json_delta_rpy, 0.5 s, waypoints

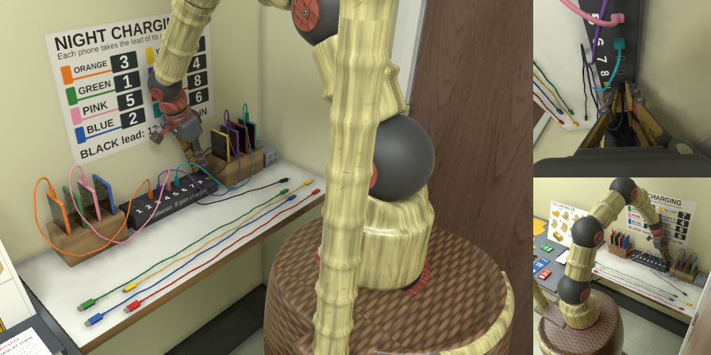R 670 -144 78, 4 -34 -94, 100 0 5, 14. Base. Camera -239 533 695, 60 -62 -51, -72 -70 0

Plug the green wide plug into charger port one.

{"arm": {"position": {"x": -0.5, "y": -3.2, "z": 31.5}, "rotation": {"roll": 0.1, "pitch": -0.2, "yaw": 0.0}, "grip": 0.14}, "base": {"forward": -0.1, "left": 0.1, "turn_left": 0.0}}
